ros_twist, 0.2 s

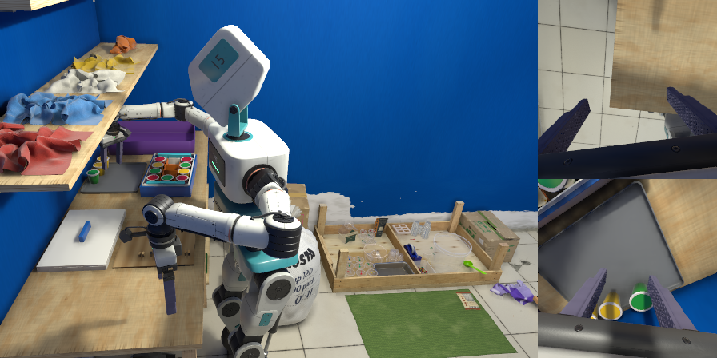R 477 -601 109, 12 -15 -98, 81 59 0, 69. L 380 350 162, 0 0 -100, 0 -100 0, 128. Base. Camera 462 1201 956, -35 -81 -47, -93 37 5

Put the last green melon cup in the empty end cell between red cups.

right_twist: {linear: {x: 0.187, y: -0.091, z: -0.007}, angular: {x: 0.00, y: -0.01, z: -0.02}}
right_gripper: {position: 0.069}
left_twist: {linear: {x: 0.000, y: 0.000, z: 0.000}, angular: {x: 0.00, y: 0.00, z: 0.00}}
left_gripper: {position: 0.128}
cmd_vel: {linear: {x: 0.000, y: 0.000}, angular: {z: 0.00}}
